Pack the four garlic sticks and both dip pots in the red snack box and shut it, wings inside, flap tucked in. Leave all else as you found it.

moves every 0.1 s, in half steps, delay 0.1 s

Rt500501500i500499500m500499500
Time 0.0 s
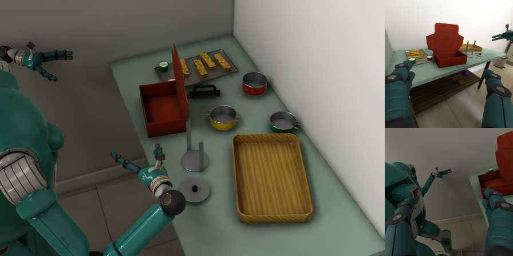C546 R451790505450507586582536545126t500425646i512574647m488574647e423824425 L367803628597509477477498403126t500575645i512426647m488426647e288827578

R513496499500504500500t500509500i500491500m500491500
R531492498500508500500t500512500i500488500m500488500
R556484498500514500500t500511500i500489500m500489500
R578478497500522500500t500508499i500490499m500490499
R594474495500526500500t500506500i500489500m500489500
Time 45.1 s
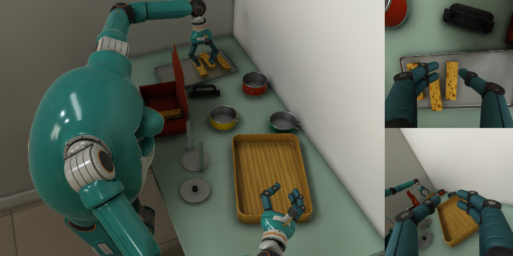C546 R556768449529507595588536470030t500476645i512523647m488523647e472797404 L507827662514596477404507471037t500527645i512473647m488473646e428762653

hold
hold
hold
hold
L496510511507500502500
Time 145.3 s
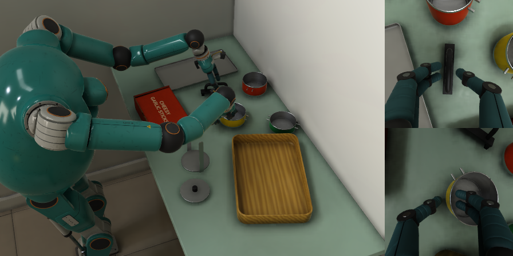C546 R522836588501588547584474547025t500479645i512520647m488520647e477771502 L519830631536593502505500400027t500522645i512478646m488478647e426796631

hold
Rt500503501i500495500m500495500 Lt500497500i500504500m500504500
Rt500504501i500494500m500494500 Lt500496500i500505500m500505500
Rt500505500i500494499m500494499 Lt500496500i500505500m500505500
Rt500506500i500494500m500494500 Lt500496500i500505500m500505500
Rt500506500i500494500m500494500 Lt500496500i500505500m500505500
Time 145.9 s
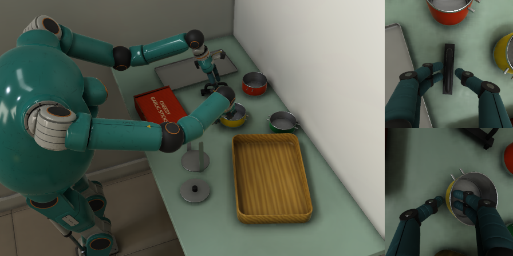C546 R522836588501588547584474547016t500482646i512515647m488515647e477771502 L519830631536593502505500400021t500520645i512482647m488482647e426796631

Rt500505500i500495500m500495500 Lt500496500i500505500m500505500
Rt500506500i500494500m500494500 Lt500496500i500505500m500505500
Rt500506500i500494500m500494500 Lt500496500i500505500m500505500
Rt500506500 Lt500496500i500505500m500506500
Rt500503498i500497498m500498498 Lt500501500i500505500m500501500
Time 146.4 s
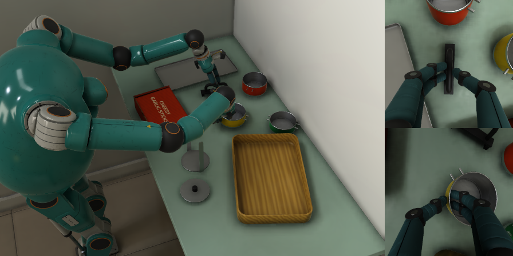C546 R522836588501588547584474547001t500490646i512509648m488508647e477771502 L519830631536593502505500400009t500514645i512489647m488488647e426796631

Rt500505497i500495497m500496498 Lt500499500i500501500m500502499
R500502500t500508495i500492495m500494496 Lt500495498i500502499m500504498
Rt500509496i500492497m500494497 Lt500491497i500504498m500507498
Rm500493497 Lt500490496i500506497m500508497
R498500499t500506497i500495498m500496498 L498500499
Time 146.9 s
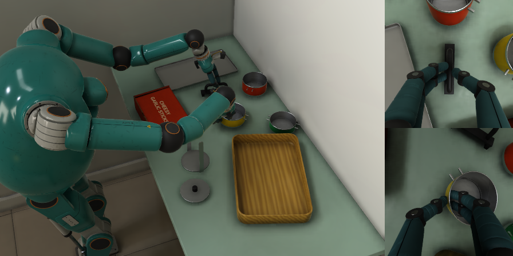C546 R522836588501588547584474547000t500491645i512507647m488507646e477771502 L519830631536593502505500400006t500513646i512491647m488489647e426796632

R492500494500496500500 L489500498i500506497
R485500490500490500500 L479500496m500508497
R479500488500486500500t500506498i500494498 L471500493500502500500
R476500486500484500500 L468500494
R477498485500484500500 L468502494
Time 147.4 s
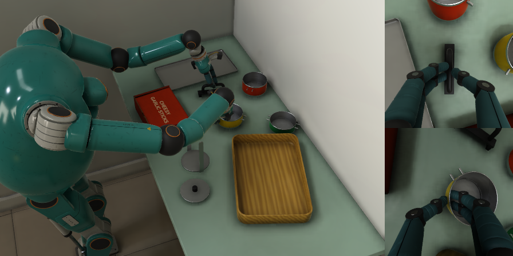C546 R519836587498588547581474552000t500491645i512508647m488507646e478772499 L515830630536593502505500400005t500513645i512492646m488490647e423799632

R477498487502486501500e504496479 L468502494
R482500491502488501500 L473502494
R487500491500490500500 L481502497500502500500
L489502498
hold
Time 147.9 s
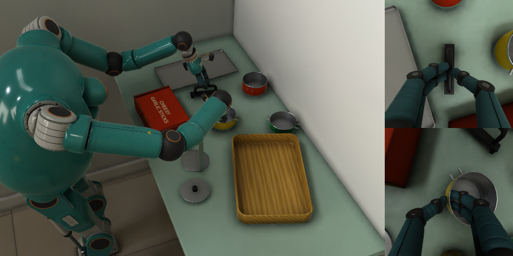C546 R513836583492588546574474562000t500491646i512508647m488507646e478772494 L508830629536593501504500400005t500513645i512492646m488490647e417804633

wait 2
Rt500503499i500497499m500498500 Lt500495498i500503499m500504498
Rt500501500i500500501m500499500 Lt500500501i500500501m500501500
Rt500498500i500502500m500501500 Lt500502500i500498500m500498500
Rt500497500i500503500m500503500 Lt500503500i500497500m500497500
Rt500496499i500504499m500504499 Lt500504499i500496499m500496499
Rt500492500i500508500m500508500 Lt500508500i500490500m500491500
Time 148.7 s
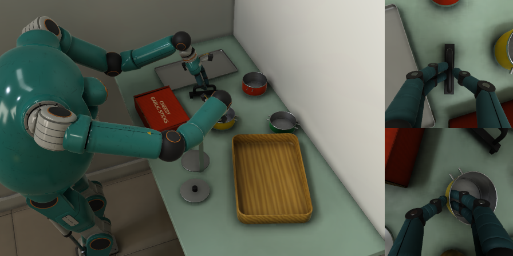C546 R513836583492588546574474562003t500489646i512509647m488508647e478772494 L507830628536593501504500400009t500515646i512490646m488488647e417804633

Rt500491500i500510500m500510500 Lt500508500i500488500m500490500
Ri500508500 Lt500505500m500493500
Rm500505500 Li500495501
hold
hold
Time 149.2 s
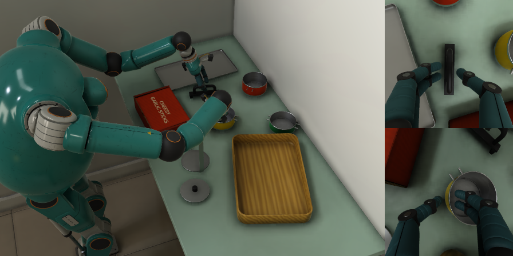C546 R513836583492588546574474562023t500479646i512520647m488519647e478772494 L507830628536593501504500400028t500523645i512478647m488478647e417804633

hold
R499492502 L500488500
R499476502 L500470500
R498458499 L494450501
R497446498 L484436502
R491434492 L466428504e503484521
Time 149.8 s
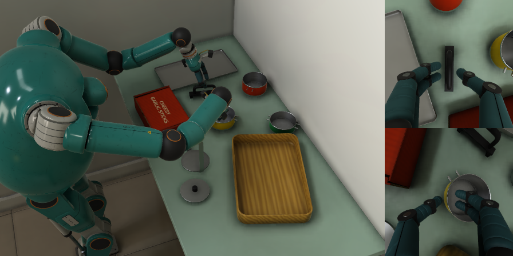C546 R513831583492588546574474562024t500479646i512520647m488520647e479770493 L507824629536593501503500400028t500523645i512478647m488478647e418803634

R485422486 L445424507e492490531
R479414481 L433428511e483484548
R474414478500500500500 L433432511e478472567
R475416479 L443442510e476460573
R477428480 L460462507e480462559
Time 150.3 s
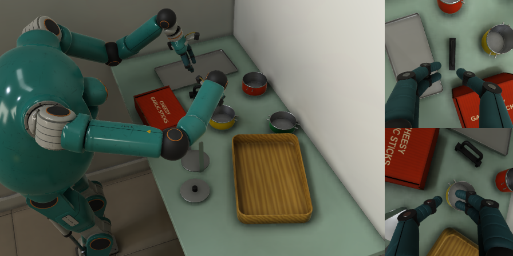C546 R508810579492588547574474562024t500479646i512520647m488520647e482759484 L493804631537593502503500400028t500523645i512478647m488478647e415798645

R484440485 L476480503e489474536
R489460488 L492492502e497488515
R493476493
hold
hold
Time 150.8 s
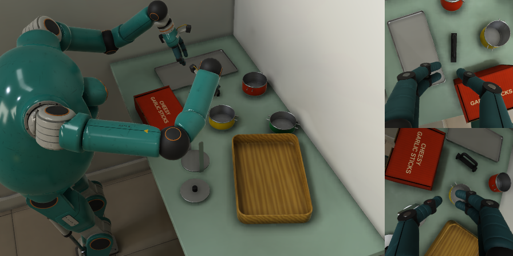C546 R504796575492588546574474562024t500479646i512520647m488520647e482752479 L487799632536593501503500400028t500523645i512478647m488478647e412793653

hold
hold
hold
hold
hold
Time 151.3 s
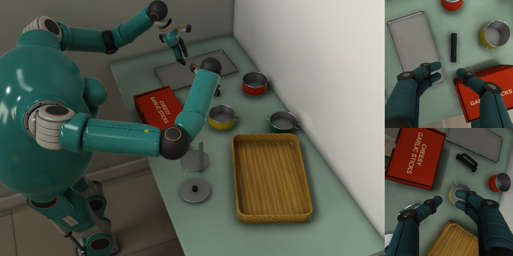C546 R504796575492588546574474562024t500479646i512520647m488520647e482752479 L487799632536593501503500400028t500523645i512478647m488478647e412793653

hold
hold
hold
hold
hold
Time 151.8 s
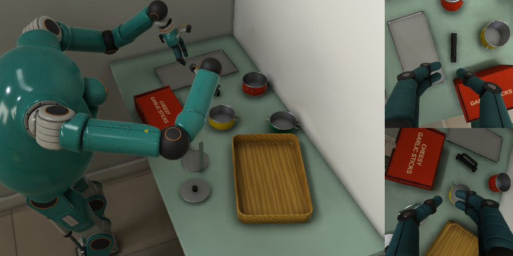C546 R504796575492588546574474562024t500479646i512520647m488520647e482752479 L487799632536593501503500400028t500523645i512478647m488478647e412793653

done
